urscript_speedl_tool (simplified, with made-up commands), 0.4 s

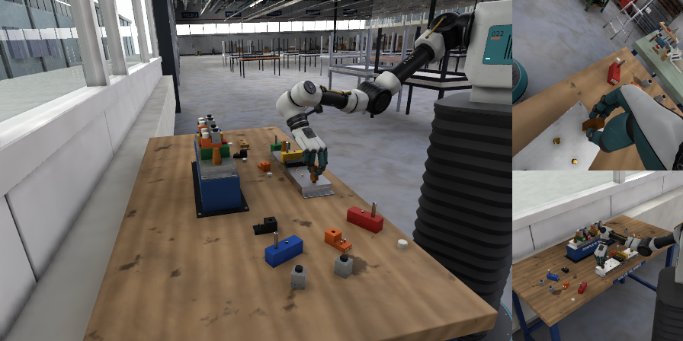R 169 376 920, 1 100 1, 52 0 -86, 14, tips 16 32 124, 24 60 125, 6 61 125, -10 43 56, -22 42 51. Base. Camera 1327, -1 37 93, 100 4 0

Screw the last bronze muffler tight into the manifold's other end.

speedl(in_tool([0.001, 0.000, 0.014, 0.00, 0.00, 0.00]), a=5)
rq_move(255)
set_thumb([-0.004, -0.002, 0.000])
set_index([0.000, 0.000, 0.000])
set_middle([0.000, 0.000, 0.000])
set_ring([0.000, 0.000, 0.000])
set_little([0.000, 0.000, 0.000])
set_base([0.000, 0.000, 0.000])
